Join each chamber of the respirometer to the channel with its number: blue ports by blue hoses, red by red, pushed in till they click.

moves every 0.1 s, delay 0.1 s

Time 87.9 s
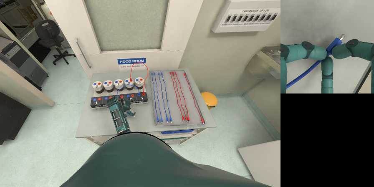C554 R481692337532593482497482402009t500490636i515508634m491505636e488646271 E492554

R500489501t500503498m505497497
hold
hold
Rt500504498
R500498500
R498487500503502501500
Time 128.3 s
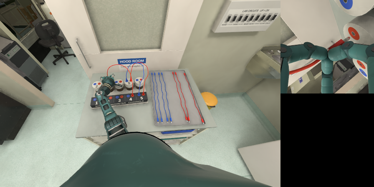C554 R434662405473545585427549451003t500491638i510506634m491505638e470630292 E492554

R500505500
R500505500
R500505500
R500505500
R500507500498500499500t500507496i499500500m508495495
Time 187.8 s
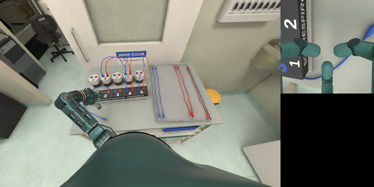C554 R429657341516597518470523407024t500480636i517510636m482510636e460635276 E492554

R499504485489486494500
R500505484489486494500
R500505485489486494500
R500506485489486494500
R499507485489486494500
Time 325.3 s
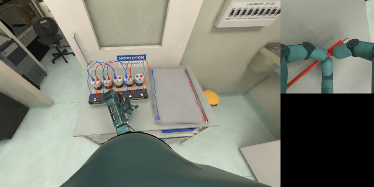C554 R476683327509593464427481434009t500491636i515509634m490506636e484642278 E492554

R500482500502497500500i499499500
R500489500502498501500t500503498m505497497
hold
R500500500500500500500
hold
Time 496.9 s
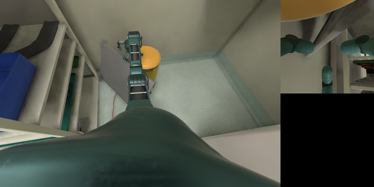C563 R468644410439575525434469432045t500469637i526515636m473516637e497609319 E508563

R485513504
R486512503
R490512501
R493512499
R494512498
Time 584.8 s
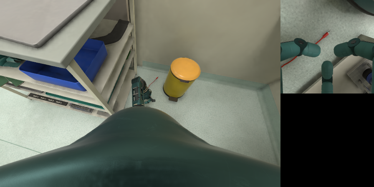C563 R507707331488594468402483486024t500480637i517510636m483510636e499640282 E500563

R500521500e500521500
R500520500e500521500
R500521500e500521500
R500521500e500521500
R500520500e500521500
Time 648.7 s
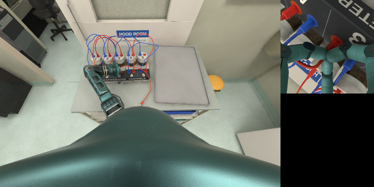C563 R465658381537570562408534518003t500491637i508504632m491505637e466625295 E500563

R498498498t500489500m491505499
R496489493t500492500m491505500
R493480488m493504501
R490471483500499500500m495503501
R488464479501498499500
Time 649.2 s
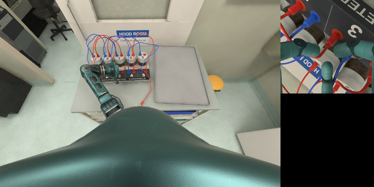C563 R463652377537569562408534517025t500479636i517510636m481511636e466626293 E500563

R487460477502496499500t500501500m501500500
R488460478502494498500m503499500
R491468482502495498500
R494478488502496498500
R496488494
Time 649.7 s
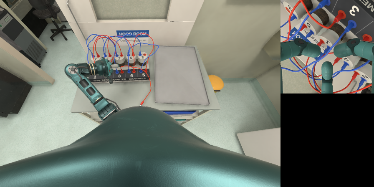C563 R457632366533566567407536510024t500480636i517510636m482511636e463629286 E500563

hold
hold
hold
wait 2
R500496500e500496500
R500490500e500490500
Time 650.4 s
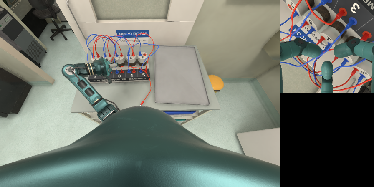C563 R456631365533566568407536510024t500480636i517510636m482510636e462629286 E500563

R500482500e500483500
R500477500e499479501
R500475500e499478501
R500477500e499479501
R500480500e500480500
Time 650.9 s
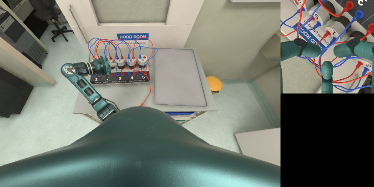C563 R456629365533566568407536510024t500480636i517510636m482510636e462627286 E500563

R500480500e501480500
R500481500e501480499
R500480500e501480500
R501480499e501480500
R501479500e500480500
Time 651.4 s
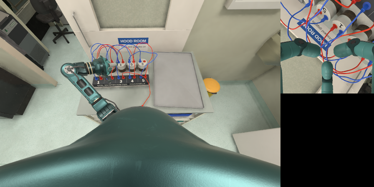C563 R456629365533566568407536510024t500480636i517510636m482510636e462627286 E500563

R500481500e500480500
R500485500e501481499
R500492500e502487498
R500498500
hold
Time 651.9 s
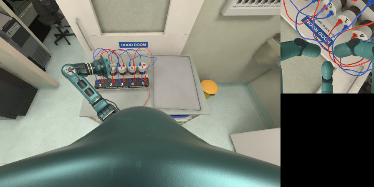C563 R456631365533566568407536510024t500480636i517510636m482510636e462629286 E500563

hold
hold
R502499499
R511501493498499501500
R521503486495498502500
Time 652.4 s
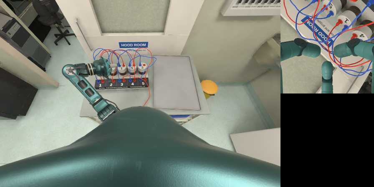C563 R457631365533566568407536509024t500480636i517510636m482510636e463629286 E500563

R533505478493497503500
R542507473491496503500
R545508471490495503500
R545508471490495503500
R544510471490495503500
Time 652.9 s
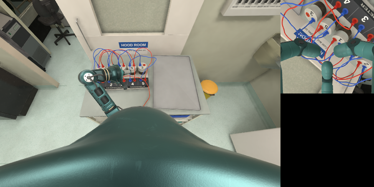C563 R476635351523577559405531497024t500480636i517510636m482510636e475638279 E500563

R542514472490496503500
R538522475488496504500
R534531479486496505500
R528538483485497506500
R522542487484499507500
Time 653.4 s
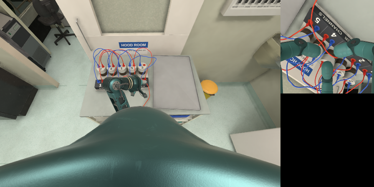C563 R497647337512590541404520483024t500480636i517510636m482510636e490645268 E500563

R516543491483500507500
R512543493483501508500
R511541495483502508500
R511539495483503508500
R510536496484504507500
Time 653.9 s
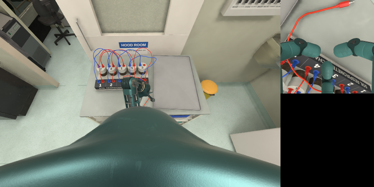C563 R504670332497599511402500481024t500480636i517510636m482510636e497646265 E500563

R510535496484504507500
R509533496484505507500
R508529496485505507500
R507523497488504505500
R505516498491503503500
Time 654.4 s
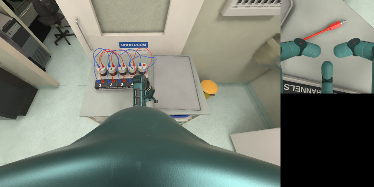C563 R509689328483597481402481493024t500480636i517510636m482510636e501644274 E500563

R502508499495502502500
hold
hold
R497511496498503499500
R494522491495506498500
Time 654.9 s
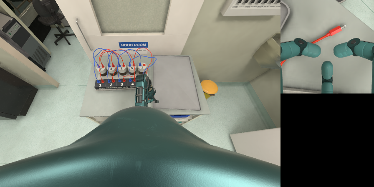C563 R509692328480595477402479496024t500480636i517510636m482510636e501643276 E500563

R492528489493508498500
R493528491494507498500
R496525494496504499500
R498519497498502500500
R499510499500501500500
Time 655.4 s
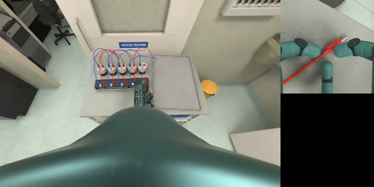C563 R506707323480593469402482509024t500480636i517510636m482510636e501643277 E500563

hold
hold
R500503500t500502500i499499501m502499500
R500505500t500504500i497498501m504498500
R500506500
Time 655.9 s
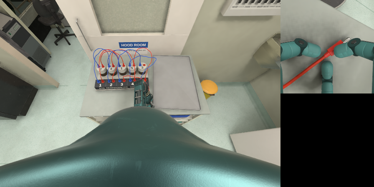C563 R506707323480593469402482509023t500481636i517510635m483510636e500643277 E500563

R500508500t500504501m504498501
Rt500504501m504498501
R501509501
Rt500504501i502501503m504498501
Rt500504501m504498501
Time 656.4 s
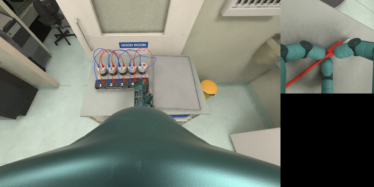C563 R506708324480593469402482509013t500488636i518510634m489506636e501642279 E500563

Ri502501503m499500501
Rt500500499i500500502m501499499
Rt500502498i497498500m504498497
hold
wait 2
R500503499
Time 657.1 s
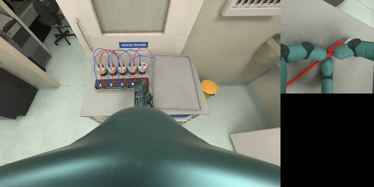C563 R506708324480593470402482509010t500490635i517510632m491505635e501642278 E500563

R500498499
R500493499
R500488499
R500484499
R500481499
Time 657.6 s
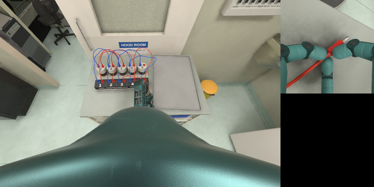C563 R506704323480593469402482509010t500490636i516509634m491505636e500643276 E500563

R500481500502498501500
R500482501503497501500
R500489500502498501500
hold
hold
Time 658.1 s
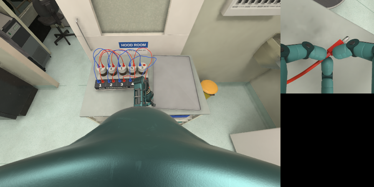C563 R506696323480594472402481506010t500490636i516509634m491505636e500643274 E500563

hold
R501494502504497499500
R502487503508495499500
R503478503512494499500
R505470504515493498500
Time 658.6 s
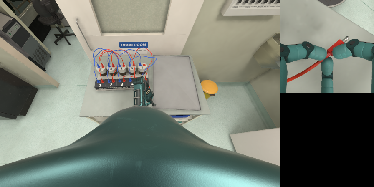C563 R506693324481595477402481501010t500490636i516509634m491505636e500644272 E500563

R506462506517493496500
R507457507517494495500
R507453508517494496500
R507451510517495496500
R508450513517496495500
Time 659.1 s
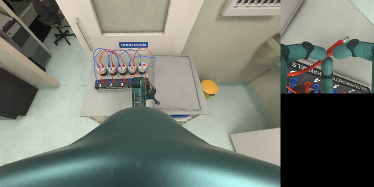C563 R510672328489599505402490484010t500490636i516509634m491505636e500646265 E500563

R508450516517496495500
R508453522517497495500
R507458529517497496500
R506463536516496496500
R506467541516497495500
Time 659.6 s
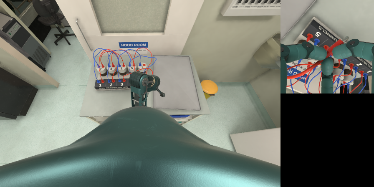C563 R514646339496593536403505477010t500490636i516509634m491505636e500644272 E500563

R506470544516497495500
R505472545515497496500
R504475546515497496500
R504479548516496496500
R502486550516496496500
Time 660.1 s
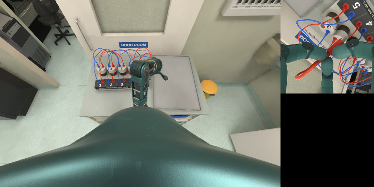C563 R518630364501580560405520474010t500490636i515509634m491505636e500640284 E500563

R500494552515496496500
R497504552514495496500
R494515550514494497500
R492525546513494497500
R491534541513493497500
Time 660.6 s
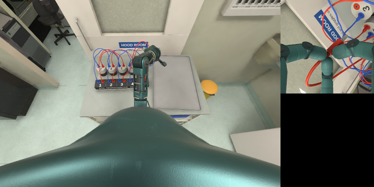C563 R517629395499559581410535473010t500490636i515509634m491505636e501638288 E500563

R490542533512491498500
R490546525509491499500
R491541516506492499500
R493532509504493500500
R496519503502495500500
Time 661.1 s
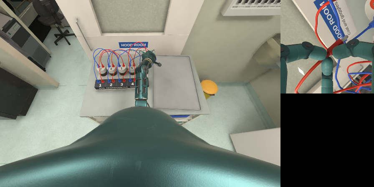C563 R512647409489546588416543467010t500490636i515509634m491505636e502638287 E500563

hold
hold
hold
hold
hold
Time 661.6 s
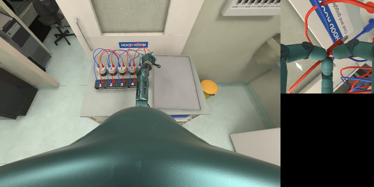C563 R511652410485544588417543464010t500490636i515509634m491505636e502638287 E500563

hold
R499507502500501501500
R499514504499501502500
R498517505499501502500
R499518506499502502500
R498517506
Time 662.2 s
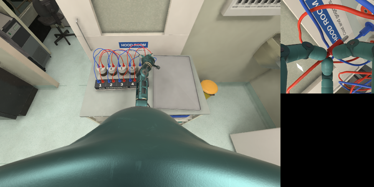C563 R511657411485545588416541465010t500490636i515509634m491505636e502637288 E500563

R499516506500501501500
R500514506
R500513507
R500513507
R500511507
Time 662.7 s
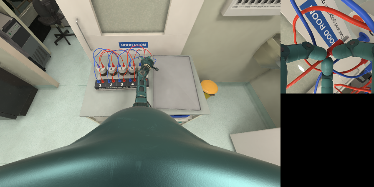C563 R510666415486545588415540466010t500490636i515509634m491505636e502634294 E500563

R500507504
hold
hold
hold
hold
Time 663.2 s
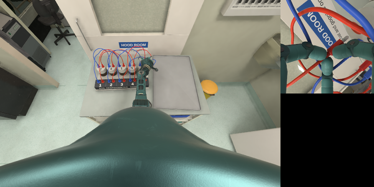C563 R510669417486545588415540466010t500490636i515509634m491505636e502633296 E500563

hold
hold
R501500499
hold
hold
hold
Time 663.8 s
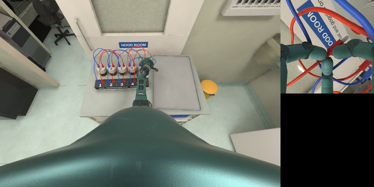C563 R510669416486545588415540466009t500490636i515509634m491505636e502633296 E500563

R499503501499500499500
R499506502498499499500
R499506503498499499500
R500506502498499498500
R500506502
R500506501
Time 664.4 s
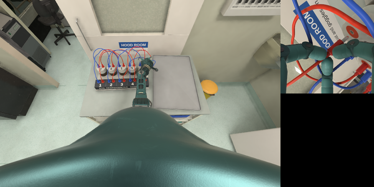C563 R510672417486548586416541464009t500490636i515509634m491505636e502631298 E500563

R500505500
R500505499
R500505499
R500505499
R500506499498500500500
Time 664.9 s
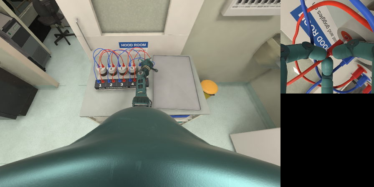C563 R510674417486548587416541464009t500490636i515509634m491505636e502630300 E500563

R500508499496500500500
R500510499491501499500
R500512498487501498500t500503499
R500513498486500497500t500504498i500500501m505497497
R500514498486499497500i499500500
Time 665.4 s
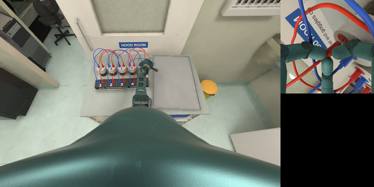C563 R510676418488557581416538461010t500489636i514508633m490506636e502629302 E500563

R499515498486499498500t500506497i499499500m508496496
R499516497487500498500t500506496i499499499m508495495
R500518497489500498500t500507496i498499499m509495495
R501520497492500499500
R501521496t500505497i502501501m506496498
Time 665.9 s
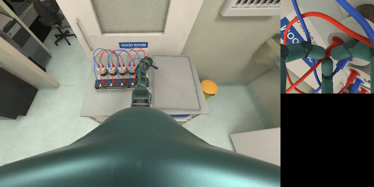C563 R510678419489572569418532453010t500488637i513507633m489506635e501624308 E500563

R500522496496500499500
R500522496
R501521495
R501517495
R501514495
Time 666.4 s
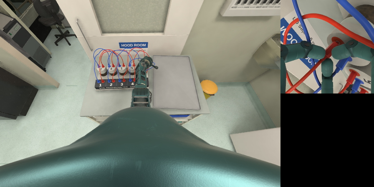C563 R510678419488572568418531453011t500488637i514508634m489506634e501623310 E500563

R500513495
hold
hold
R500517495
R500520495
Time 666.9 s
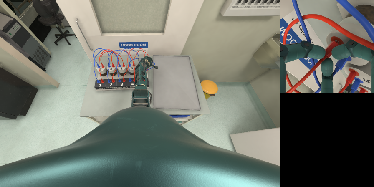C563 R510678418489573567418531452011t500487637i514508634m489506635e501624307 E500563

R500522494
R500524494
R500525494
R500525494
R501525494
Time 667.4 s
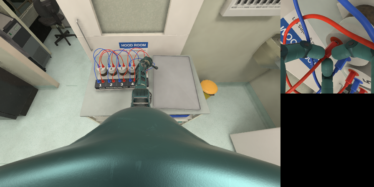C563 R510678419489572568418532453011t500487637i514508633m489506634e501624310 E500563

R501524494
R501519493
R500514493
R500512495
hold
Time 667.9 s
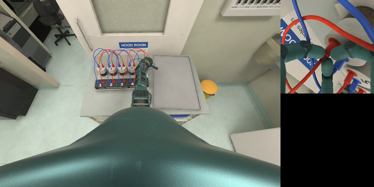C563 R510678417489573567418531452010t500487637i513507632m489506635e501625307 E500563

R500511496498500499500
hold
hold
hold
hold
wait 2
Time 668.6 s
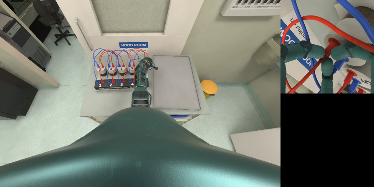C563 R510678416489574566418531452011t500487638i513508633m490506635e501626306 E500563

R501511498
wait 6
R502511499
hold
hold
R502506500499500500500m505497498
R502501501500500500500t500502497i502501502m502499499
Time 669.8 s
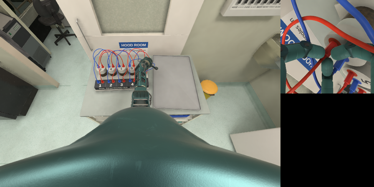C563 R510678416489574566418531452011t500487638i513508633m489506635e502626306 E500563

R501500501t500496499i503502503m497502501
R501499500t500493500m494504501
R501495496t500492501i503502503m493504502
R502492491t500496500m493504501
R501489489t500498500m495503501
